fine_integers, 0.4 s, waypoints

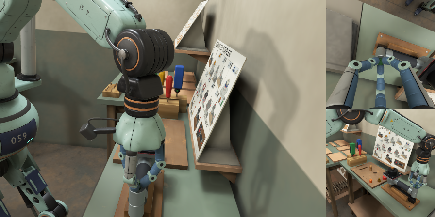R 591 -201 151, 0 0 -100, -8 100 0, 8, tips 0 -12 146, 10 6 147, -10 6 146. Base. Camera 747 -571 466, -28 89 -37, 94 33 8
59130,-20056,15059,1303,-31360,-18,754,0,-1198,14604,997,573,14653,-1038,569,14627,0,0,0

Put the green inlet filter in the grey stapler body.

59121,-20051,15058,1303,-31360,-17,1313,0,-1543,14617,1332,767,14662,-1362,771,14634,-16,5,0
